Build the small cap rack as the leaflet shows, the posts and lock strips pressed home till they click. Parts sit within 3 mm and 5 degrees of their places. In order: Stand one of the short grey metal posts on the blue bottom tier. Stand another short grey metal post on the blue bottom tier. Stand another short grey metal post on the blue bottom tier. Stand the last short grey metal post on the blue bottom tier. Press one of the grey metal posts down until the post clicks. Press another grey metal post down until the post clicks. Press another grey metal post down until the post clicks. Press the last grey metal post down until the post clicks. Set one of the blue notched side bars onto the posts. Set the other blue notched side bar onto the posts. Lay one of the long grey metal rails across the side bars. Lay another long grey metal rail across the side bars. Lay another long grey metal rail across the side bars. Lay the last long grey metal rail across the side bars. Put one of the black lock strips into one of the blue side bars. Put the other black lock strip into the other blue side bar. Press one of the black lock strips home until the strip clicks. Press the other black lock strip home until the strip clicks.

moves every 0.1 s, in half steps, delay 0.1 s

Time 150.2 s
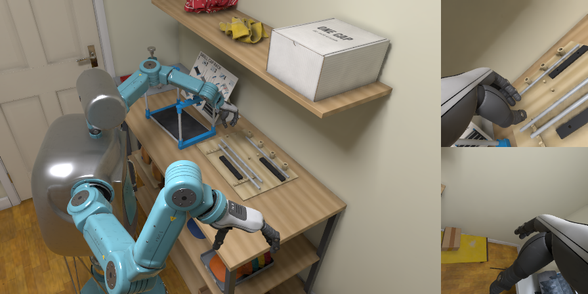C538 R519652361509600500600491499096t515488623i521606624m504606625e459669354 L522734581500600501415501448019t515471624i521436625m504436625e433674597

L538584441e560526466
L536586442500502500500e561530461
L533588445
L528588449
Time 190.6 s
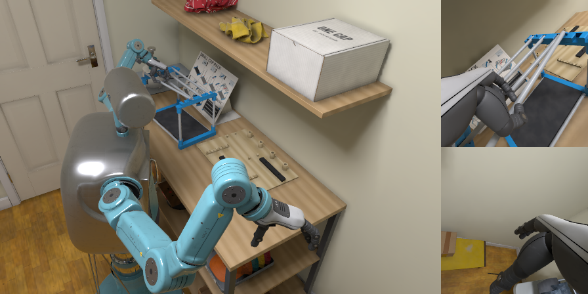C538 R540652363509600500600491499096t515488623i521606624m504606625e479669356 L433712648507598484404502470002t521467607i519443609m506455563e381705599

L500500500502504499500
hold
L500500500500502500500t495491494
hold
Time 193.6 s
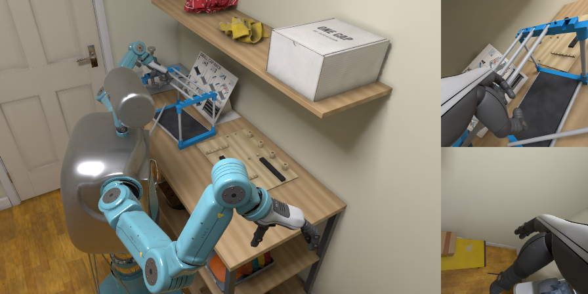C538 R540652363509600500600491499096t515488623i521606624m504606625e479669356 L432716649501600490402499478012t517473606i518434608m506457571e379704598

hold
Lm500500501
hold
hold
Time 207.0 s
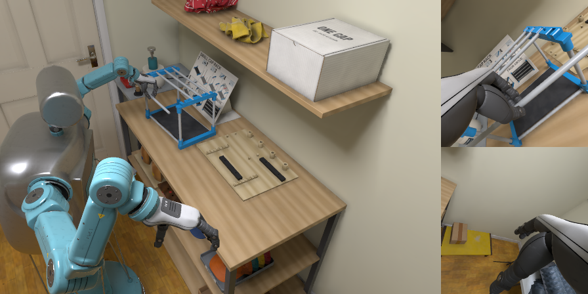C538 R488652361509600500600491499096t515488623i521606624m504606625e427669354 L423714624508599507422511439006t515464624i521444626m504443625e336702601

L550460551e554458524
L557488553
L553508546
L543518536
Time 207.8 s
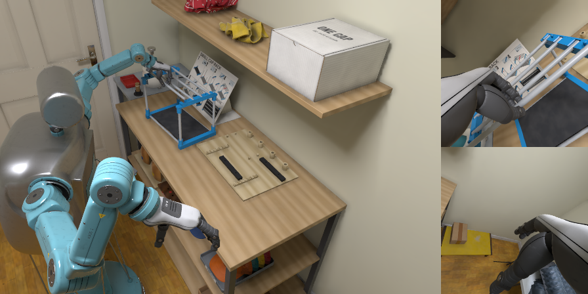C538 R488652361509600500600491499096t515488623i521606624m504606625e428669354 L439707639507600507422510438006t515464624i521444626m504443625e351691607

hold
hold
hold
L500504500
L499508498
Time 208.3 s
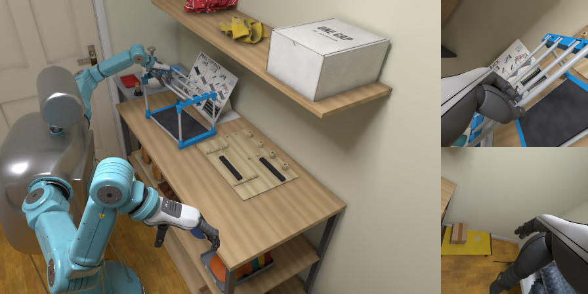C538 R488652361509600500600491499096t515488623i521606624m504606625e428669354 L439707638508599507423511437006t515464624i521444626m504443625e351691607

L501512497
L501514497
L500516500
L498516501
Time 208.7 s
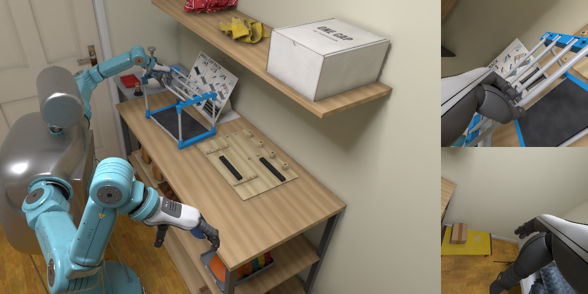C538 R488652361509600500600491499096t515488623i521606624m504606625e428669354 L439710638508599507423511437006t515464624i521444626m504443625e350692607

L500514500
L500510500t502486495i499510496m500506497
L500506500t500495499i500503499m500502499
Lt500501500i500499500m500499500
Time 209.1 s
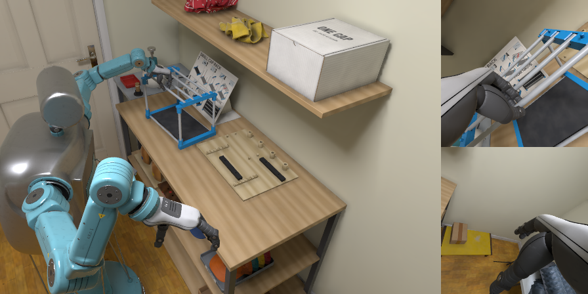C538 R488652361509600500600491499096t515488623i521606624m504606625e428669354 L439712638508599507423511437006t515464624i521444626m504443625e349692607

Lt500501500i500499500m500498500
Lt500501500i500498500m500498500
Lt500502500i500498500m500498500
Lt500505500i500493500m500495500
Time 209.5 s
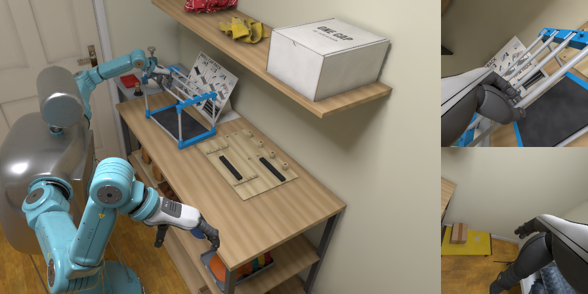C538 R488652361509600500600491499096t515488623i521606624m504606625e428669354 L439713638508599507423511437011t515467625i521441626m504440626e349692607

Lt500506500m500494500
Lt500503500
hold
hold
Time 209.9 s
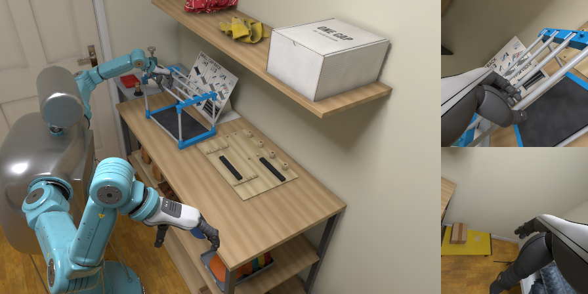C538 R488652361509600500600491499096t515488623i521606624m504606625e428669354 L439713638508599507423511437022t515472625i521435626m504434626e349692607

hold
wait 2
L500480500t500504500i500496500m500497500
L499458498t500506500i500494500m500494500
L503450489
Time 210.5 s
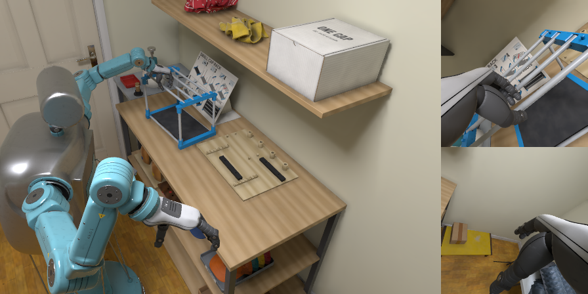C538 R488652361509600500600491499096t515488623i521606624m504606625e428669354 L439709638508599507423511437028t515474625i521432626m504431626e350691607

L508452479501502502500
L514464460
L517480444500502500500
L517498442
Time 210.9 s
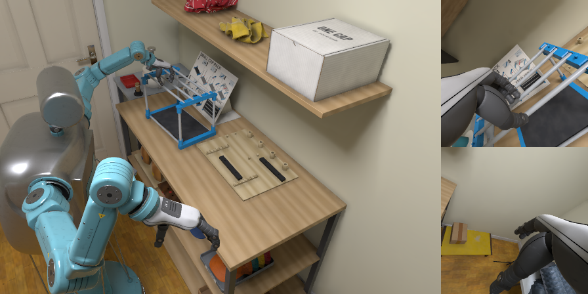C538 R488652361509600500600491499096t515488623i521606624m504606625e428669354 L442701630508599508422511438034t515477625i522429626m504428626e353688608

L514510453498502501500
L508512472
hold
hold
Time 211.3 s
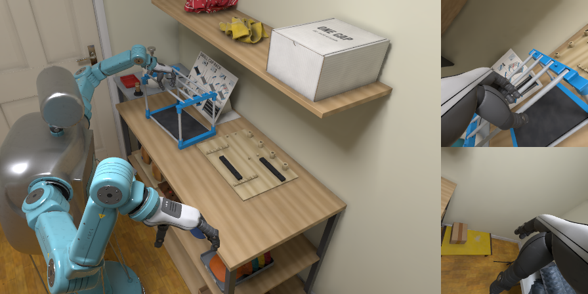C538 R488652361509600500600491499096t515488623i521606624m504606625e428669354 L443703624508599507421510439034t515477625i522429626m504428626e354688608

hold
R500494500e500496500 L500494500e498492501
R497480499e499482503 L498480501e494472500
R496464499e497466503 L498462501e491450499
R497456499e496456506 L498456501e491442499
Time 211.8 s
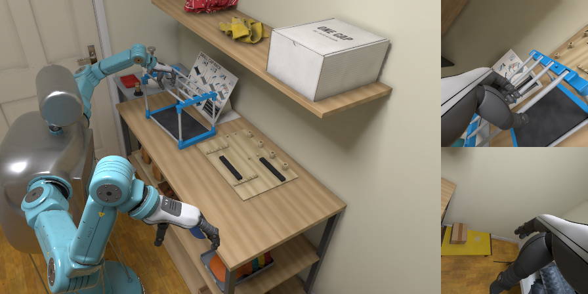C538 R488649361509600500600491499096t515488623i521606624m504606625e428665355 L443700624507599507421510439034t515477625i522429626m504428626e353682608

R501458502e498458507 L500458500e493444498
R505472503e500470506 L502472499e495458497
L504488501
R504500499
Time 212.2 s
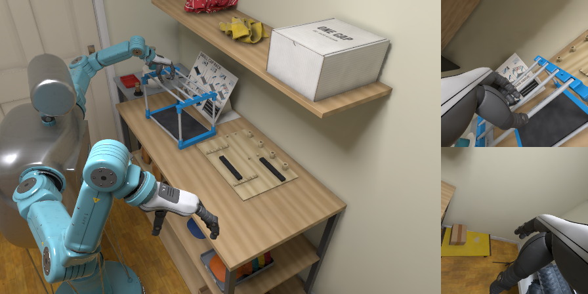C538 R488642361509600500600491499096t515488623i521606624m504606625e427659356 L443692624508599507422510439034t515477625i522429626m504428626e352674607

hold
R500498500
hold
hold
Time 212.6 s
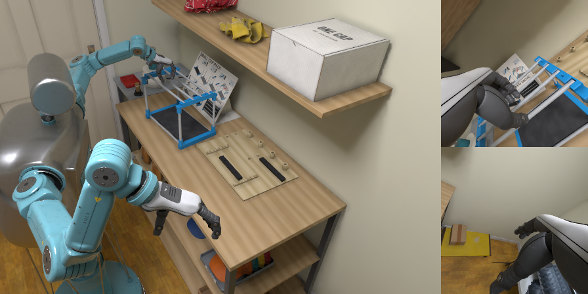C538 R488642361509600500600491499096t515488623i521606624m504606625e428659356 L443692624508599507421510439034t515477625i522429626m504428626e353674607

B504500500
B514498500
B527496500
B540495500
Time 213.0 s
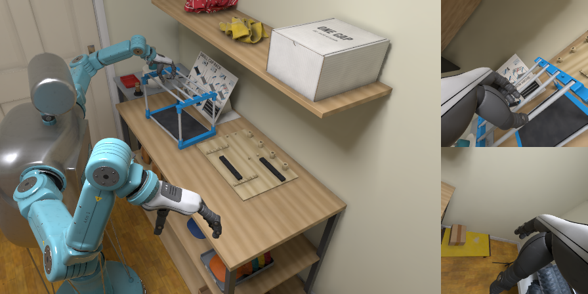C538 R491641362509600500600491499096t515488623i521606624m504606625e433659356 L446692624508599507422510439034t515477625i522429626m504428626e358674608

B550494499
B557493499
B559493500
B557493500
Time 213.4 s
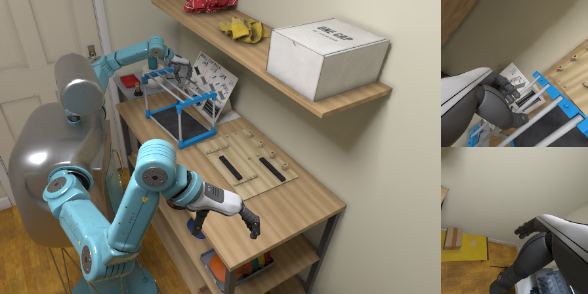C538 R515642362509600500600491499096t515488623i521606624m504606625e457659357 L470692625508599507421510439034t515477625i522429626m504428626e383674609

B551493500
B541494500
B529496500
B515498499
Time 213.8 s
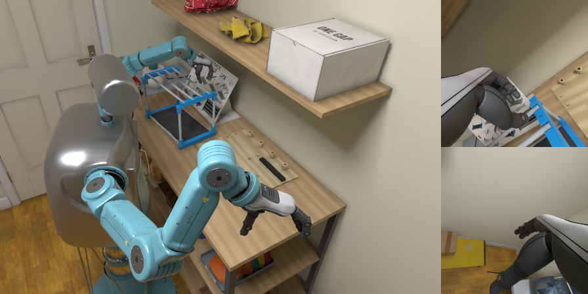C538 R535642363508600500600492499096t515488623i521606624m504606625e474659357 L491692625507600507421510439034t515477625i522429626m504428626e399674609

hold
hold
hold
L502502499
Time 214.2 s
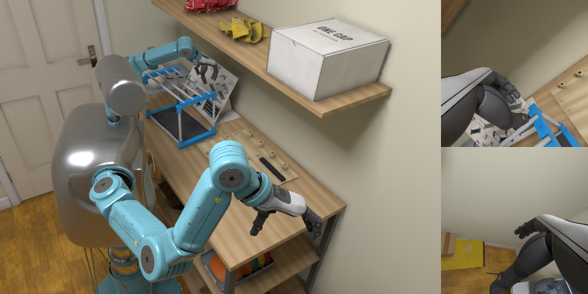C538 R537641362509600500600491499096t515488623i521606624m504606625e477658357 L494692625508599507421510439034t515477625i522429626m504428626e403674609

hold
hold
hold
hold
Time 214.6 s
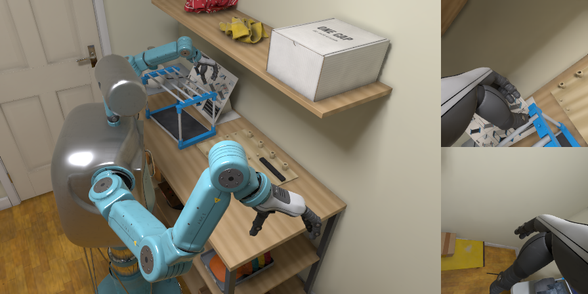C538 R538642362509600500600491499096t515488623i521606624m504606625e477659357 L494692625508599507421510439034t515477625i522429626m504428626e403674609

hold
L492478488
L481454473498502501500
L468438454499502503500
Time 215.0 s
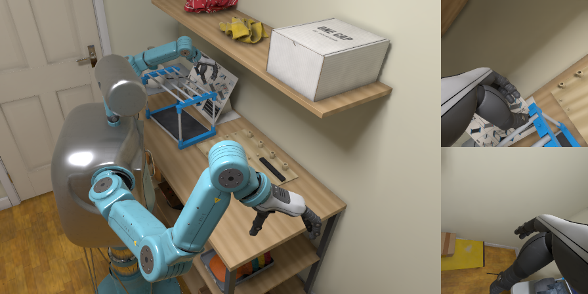C538 R538642362509600500600491499096t515488623i521606624m504606625e477659357 L493691624507599507421510439034t515477625i522429626m504428626e403674609

L461436439499502503500
L459436427499502503500
L459440421497502503500
L461444414497502503500
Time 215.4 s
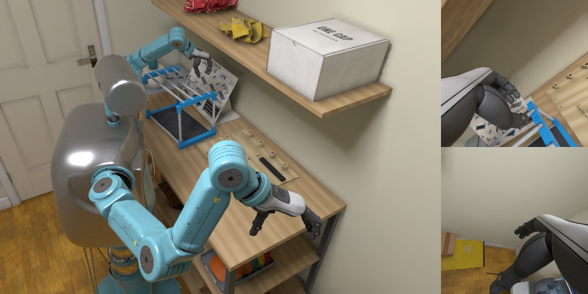C538 R538642362509600500600491499096t515488623i521606624m504606625e477659357 L485676610507600506420509440034t515477625i522429626m504428626e405672609

L468452414
L479466429499502503500
L489480447
L496486455497502503500e522478497
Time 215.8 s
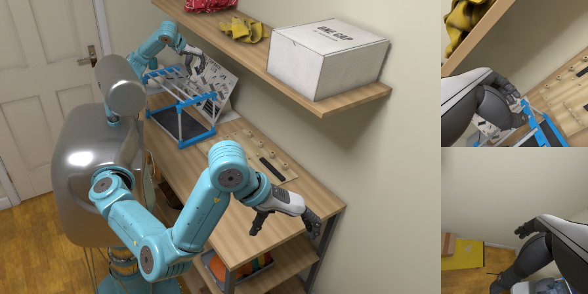C538 R538642362509600500600491499096t515488623i521606624m504606625e477659357 L479667594505600505419507441034t515477625i522429626m504428626e413669609

L496486457e513472496
L497486453e506464494
L505492433499502503500e522456491
L518500414e540450487
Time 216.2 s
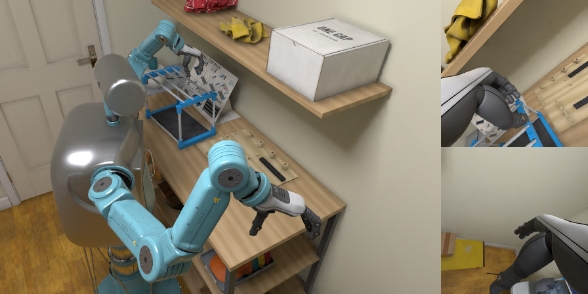C538 R538642362509600500600491499096t515488623i521606624m504606625e477659357 L478665586504600504419506442034t515477625i522429626m504428626e415664609

L537520412497504503500
L550538423
L561556442496504501500
L566570457498504501500
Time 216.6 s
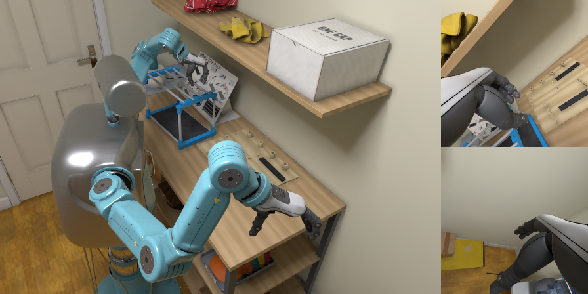C538 R538642362509600500600491499096t515488623i521606624m504606625e477659357 L486670567502600502417503444034t515477625i522429626m504428626e428655605

L566578470
L565584479498502501500
L561588486498504501500
L559592493e528522497
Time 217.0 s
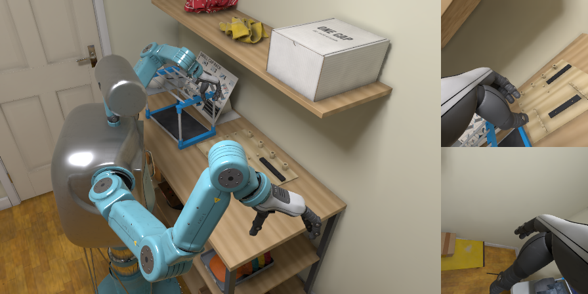C538 R538642362509600500600491499096t515488623i521606624m504606625e477659357 L500687561501600501416501445034t515477625i522429626m504428626e437658604

L554594497
L549594501500502500500
L545598502
L544600505
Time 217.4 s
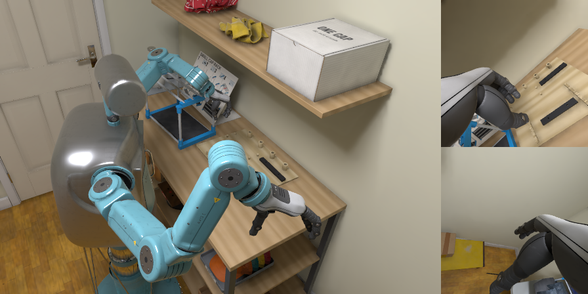C538 R538642362509600500600491499096t515488623i521606624m504606625e477658357 L511707560500600501415501447034t515477625i522429626m504428626e443664602

L538602507499502498500
L533602506e521532493
L529604505
L525604505500502500500
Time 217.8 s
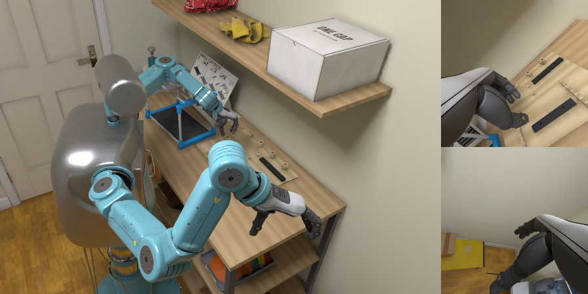C538 R538642362509600500600491499096t515488623i521606624m504606625e477658357 L519728561500600501415501447034t515477625i522429626m504428626e449671601

L521608506
L518606505
L512604505e521540487
L507598502
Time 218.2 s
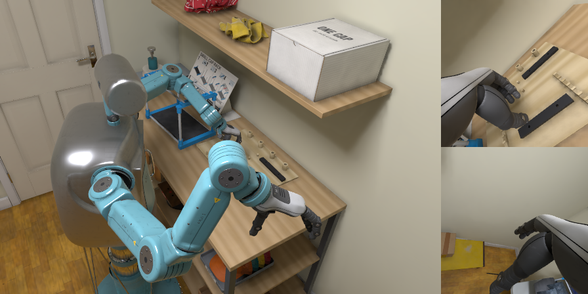C538 R538642362509600500600491499096t515488623i521606624m504606625e477658357 L523751561500600501414500448034t515477625i522429626m504428626e453681598

L504582501
L503560501
L500530500
hold
